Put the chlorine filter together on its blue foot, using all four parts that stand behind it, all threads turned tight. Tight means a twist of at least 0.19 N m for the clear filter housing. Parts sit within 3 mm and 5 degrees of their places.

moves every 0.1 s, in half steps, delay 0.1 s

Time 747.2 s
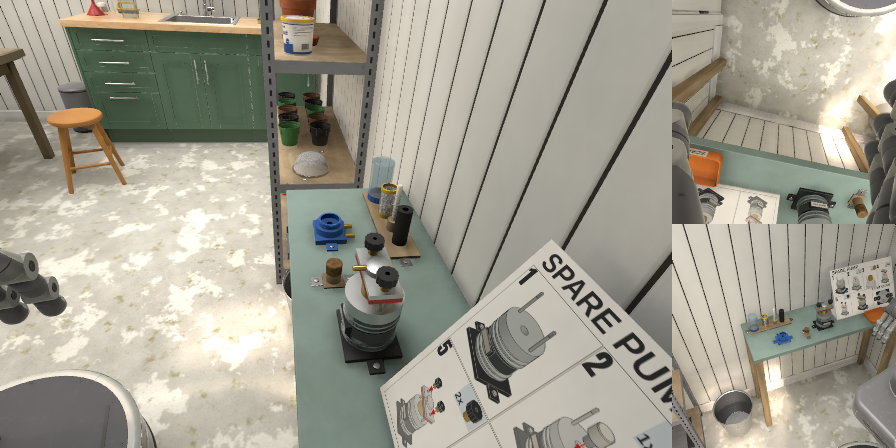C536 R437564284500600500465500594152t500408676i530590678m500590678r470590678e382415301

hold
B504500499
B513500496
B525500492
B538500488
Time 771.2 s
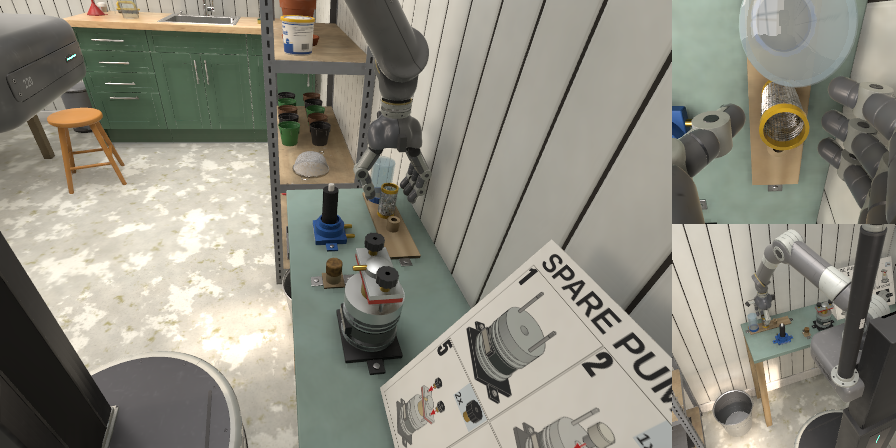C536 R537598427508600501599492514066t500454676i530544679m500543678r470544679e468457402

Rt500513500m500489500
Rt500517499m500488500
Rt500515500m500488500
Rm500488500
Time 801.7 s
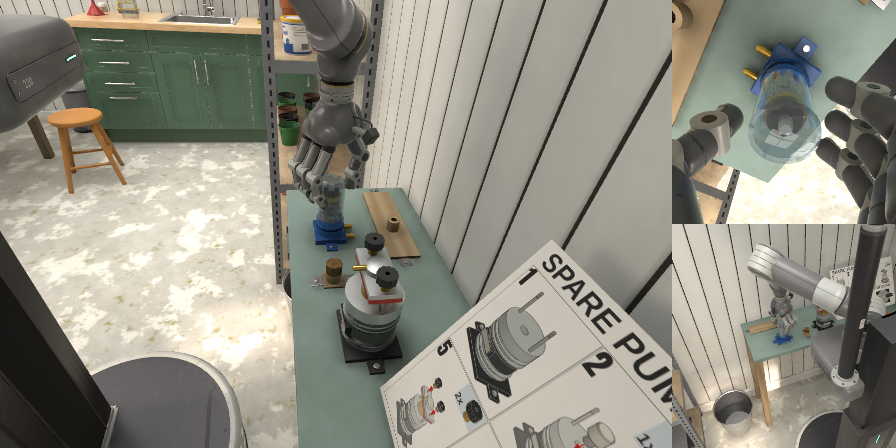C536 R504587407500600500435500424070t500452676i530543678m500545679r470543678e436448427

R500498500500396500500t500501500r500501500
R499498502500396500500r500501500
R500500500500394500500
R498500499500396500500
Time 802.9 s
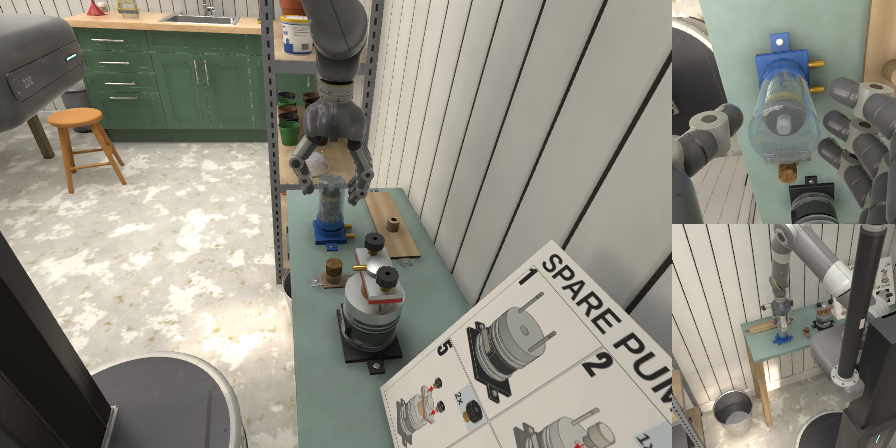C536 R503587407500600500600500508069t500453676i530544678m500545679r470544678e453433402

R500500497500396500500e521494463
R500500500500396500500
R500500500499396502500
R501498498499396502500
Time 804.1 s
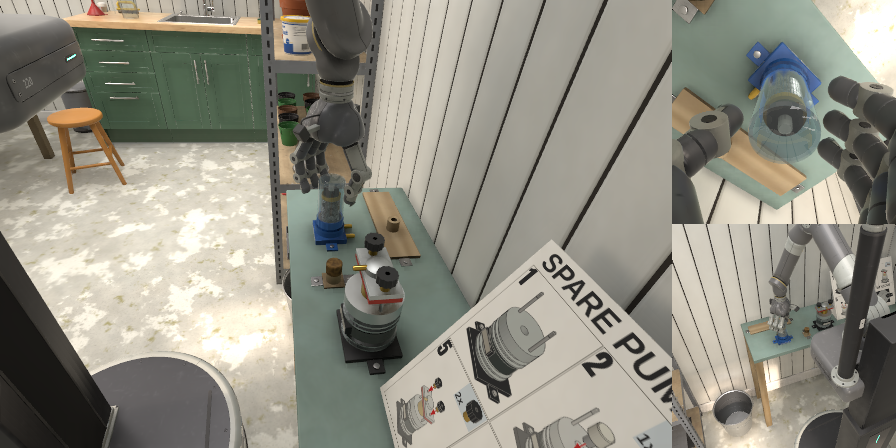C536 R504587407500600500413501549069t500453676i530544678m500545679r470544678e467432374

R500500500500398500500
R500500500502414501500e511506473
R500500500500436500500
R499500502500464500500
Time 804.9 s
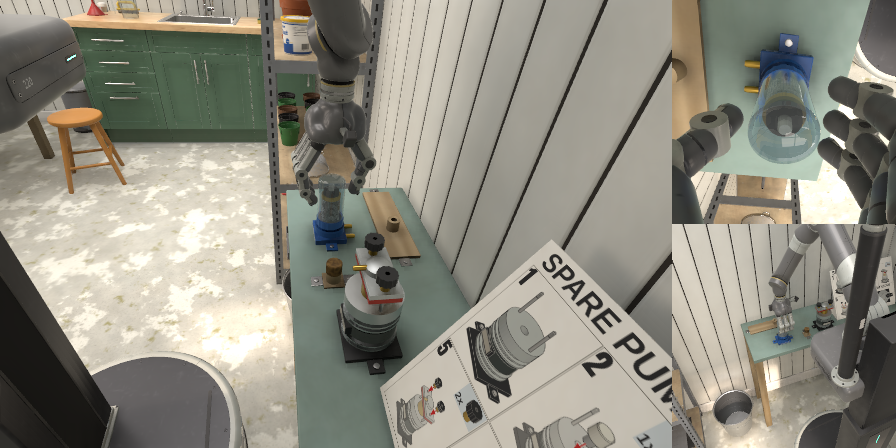C536 R504587407500600500402500480068t500453676i530544678m500544679r470544678e470434368

Rt500512500i500488500m500487500r500488500
Rt500512500i500488500m500487500r500488500
Rt500503500i500494500m500499499r500495500
Rt500499500i500494500r500495500
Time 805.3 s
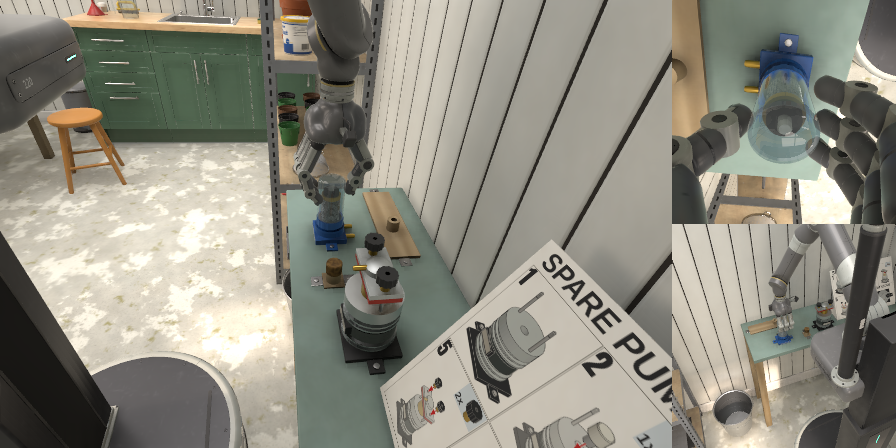C536 R504587407500600500402500480052t500461677i530531678m500536679r470531678e470434368

Rt500512497i500496499m500491498r500496499
R500500500t500523493i500491497m500484497r500491497
R500500500500502500500t500532488i500487495m500479495r500487495
R498500499500522500500t500530489
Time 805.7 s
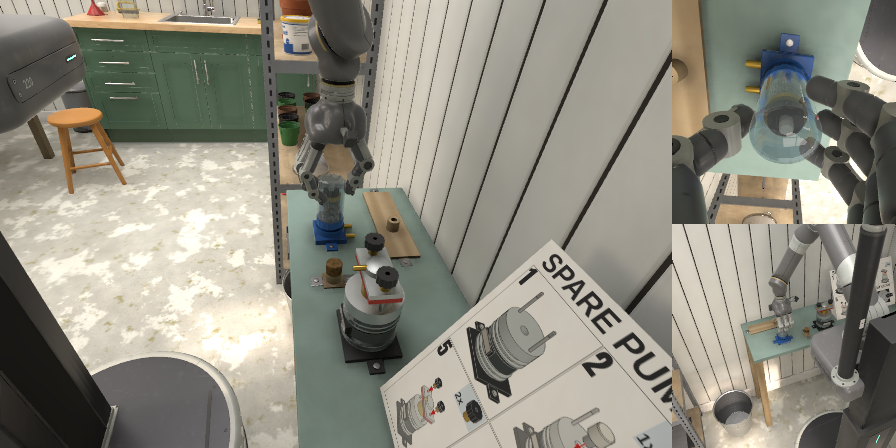C536 R504587407500600500402500481050t500465675i530522676m500538679r470523676e470434368

R497500498500548500500t500530490i500492498m500475494r500491498
R496498499500576500500
R496498499500592500500r500492498
R497498500500576500500
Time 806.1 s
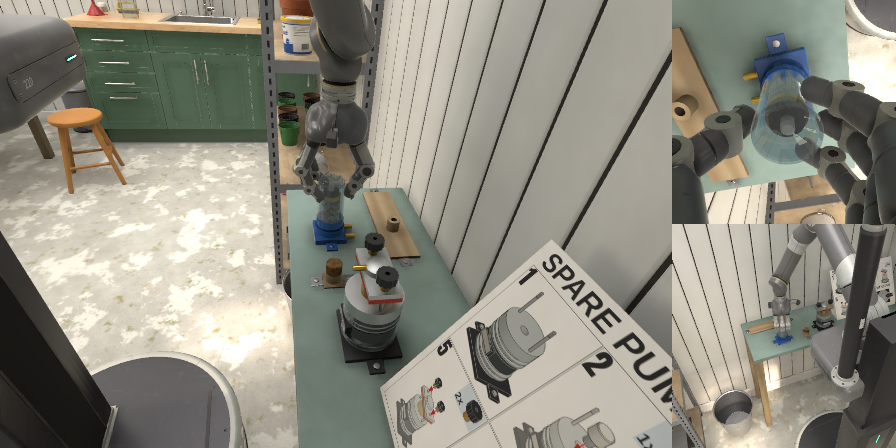C536 R504587407499600500403499524049t500465675i530521676m500538679r470522676e469433371

R497498500498550499500
R497498500498540499500
R496498502501538498500
R496500502501536498500
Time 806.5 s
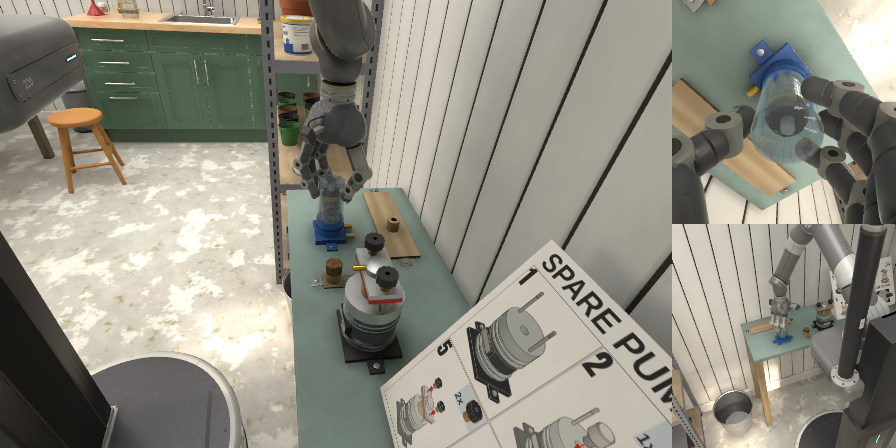C536 R504587407500600501422499563049t500465675i530521676m500538679r470522676e466432375

R498500503498540499500
R498498503497566500500
R498500503500594500500
R498500503500606500500
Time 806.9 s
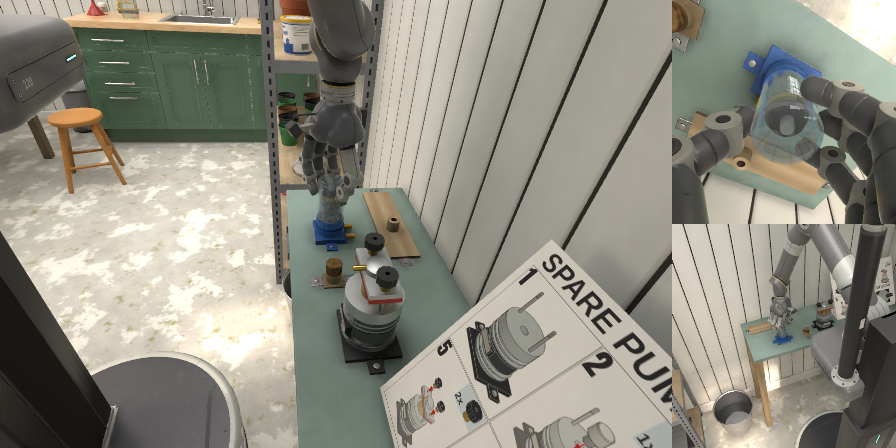C536 R504587407500600500462499592049t500465675i530521676m500538679r470522676e464432380

R498500503500608500500
R499500504500608500500
R499500504498608499500
R500500503498608499500e475502552
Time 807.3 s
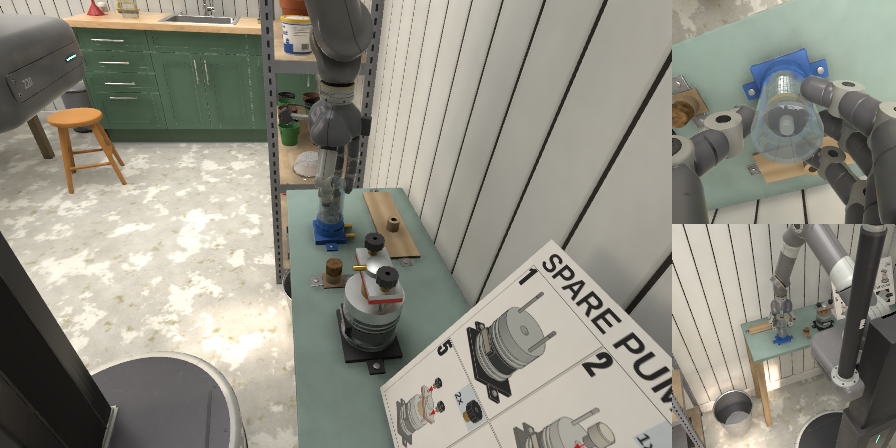C536 R503587407500600501533499594049t500465675i530521676m500538679r470522676e461431386

R502500504500608500500
R502500504500606500500
R503500502500606500500
R503500502499608502500
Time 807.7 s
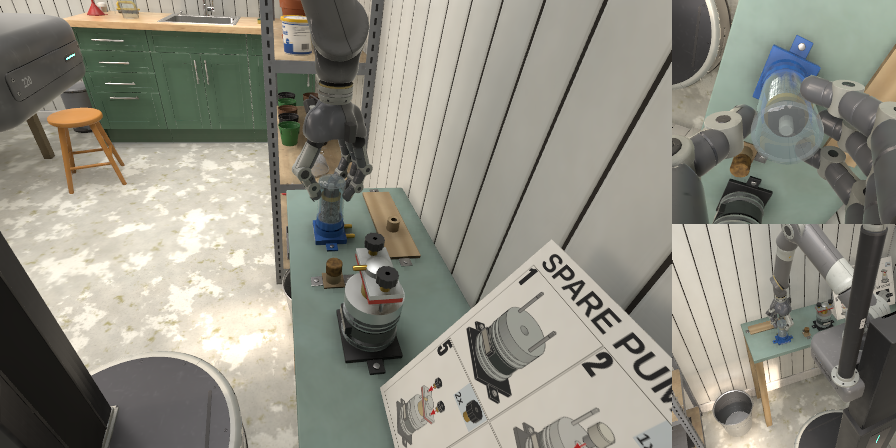C536 R503587407500600501592499540049t500465675i530521676m500538679r470522676e457432395

R504500501499608502500
R504500501500608500500e472516549
R503500500500608500500
R503500500500608500500
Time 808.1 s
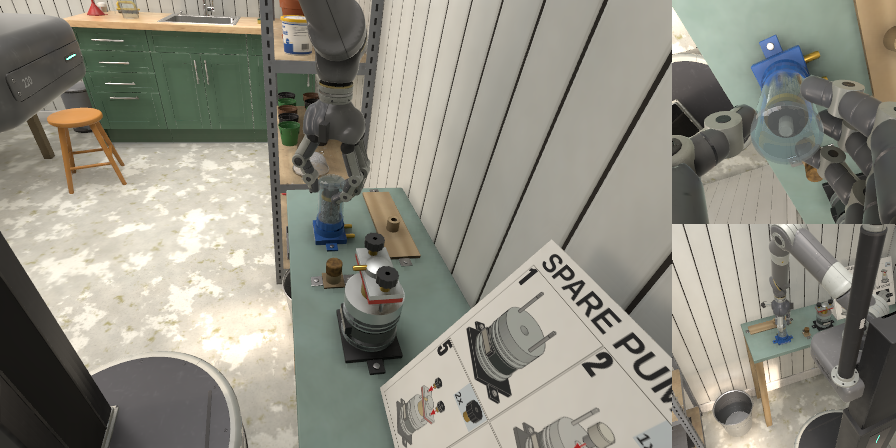C536 R503588408500600501591500459049t500465676i530521676m500538679r470522676e451434405

R504500498500608500500
R502500497500606500500
R502500497500606500500
R502500497502608501500
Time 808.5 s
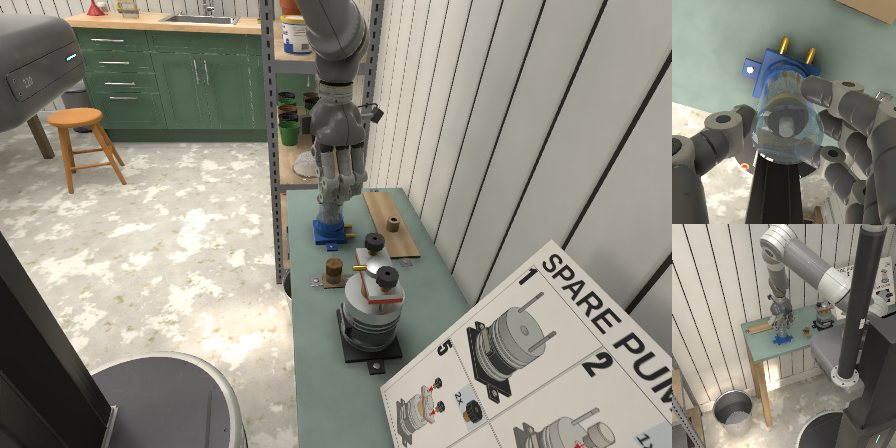C536 R504588408501600500522500402049t500465676i530521676m500538679r470522676e443441418

R501500496502604501500
R501500496500588500500
R500500497500570500500e480526530
R498500496500552500500
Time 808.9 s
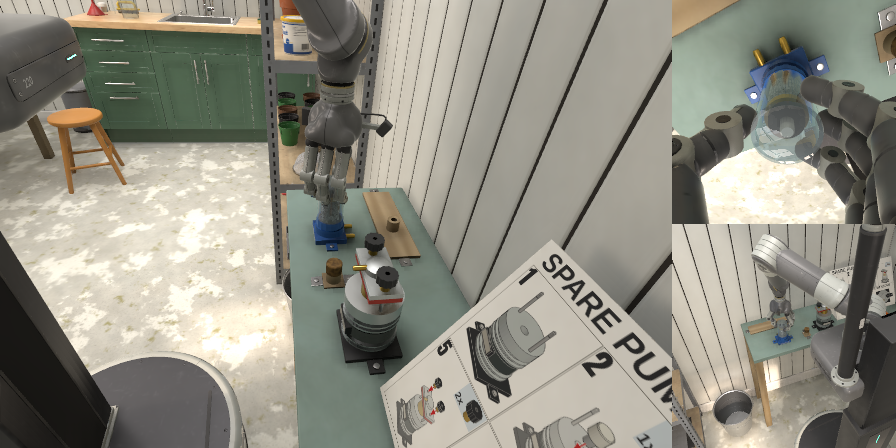C536 R504588408500600500455500410049t500465676i530521676m500538679r470522676e438447425

R498500496500540500500
R498500496501538498500
R498500496501534498500
R498500496502526501500
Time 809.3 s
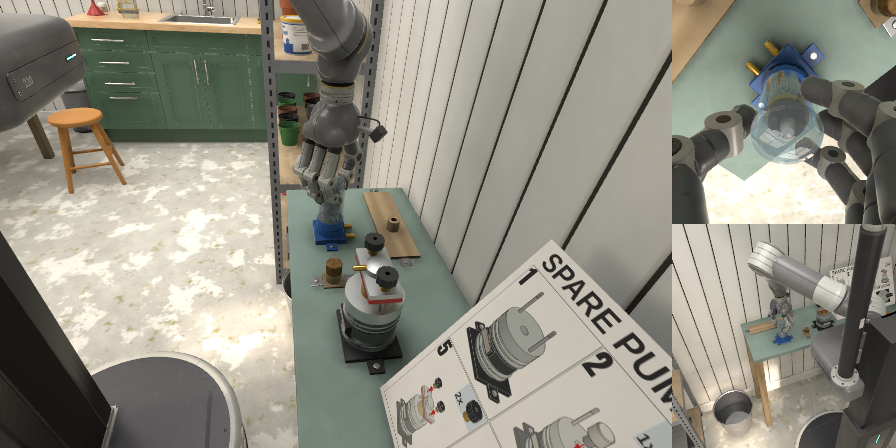C536 R504588408501600500432500427049t500465676i530521676m500538679r470522676e436450428

R498500496502518501500
R500500500500498500500
hold
hold
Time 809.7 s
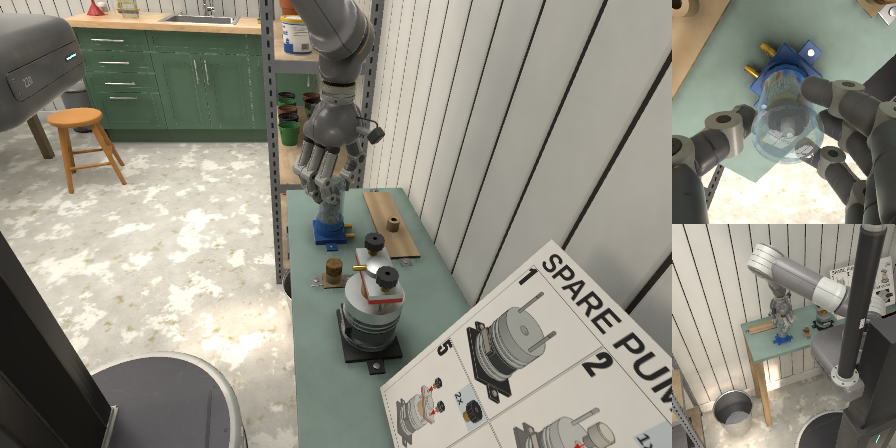C536 R504588408500600500429500429049t500466676i530522676m500538679r470522676e436451429

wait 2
Rt500523493i500494498m500479495r500494498
R498500499501500498500t500509498i500498499m500492499r500498499
Rt500499500i500501500m500501500r500501500
R498498499500498500500t500498500i500502500m500502500r500502500
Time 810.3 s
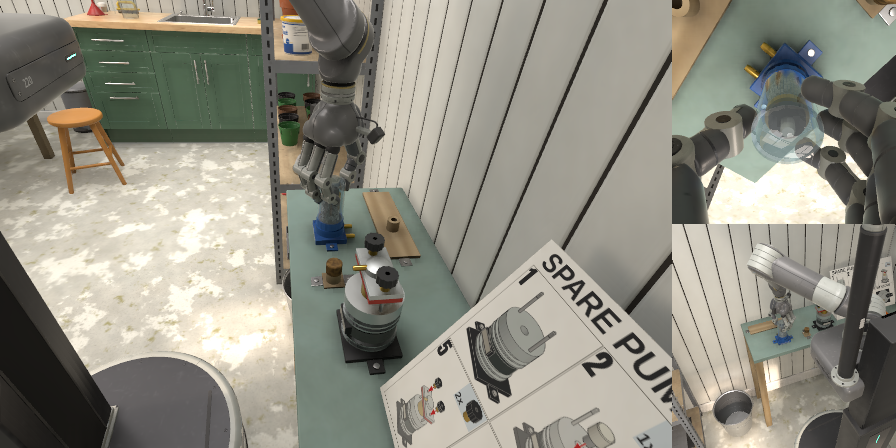C536 R504588408500600500429500430051t500465676i530522676m500539679r470522676e435450429

R498484499t500497500i500503500m500503500r500503500
R500466500t500497500i500504500m500504500r500505500
R500440500t500489500i500519501m500510500r500519501
R498420499t500483499i500525501m500514499r500525501
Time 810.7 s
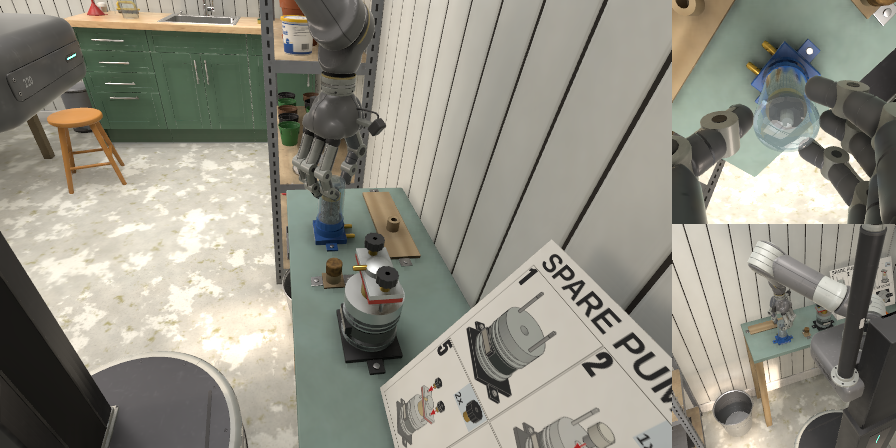C536 R504580408500600500430500429061t500460676i530529677m500544679r470529676e433445427

R500412500t500487500i500521501m500509499r500521501
R500416500500500500500i500512501m500503499r500512501
R501436498
R501458498t500499500m500498500
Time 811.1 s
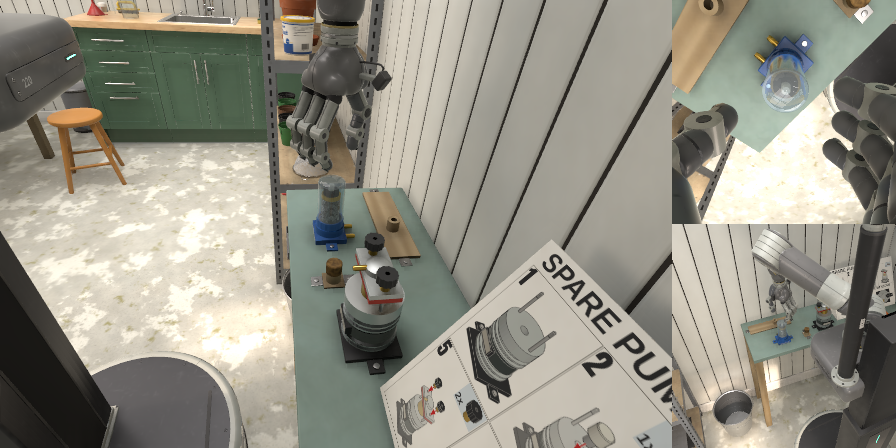C536 R504564408501600500430501429081t500448676i530549678m500552678r470549678e427436424

R500480500i500501500
hold
hold
hold
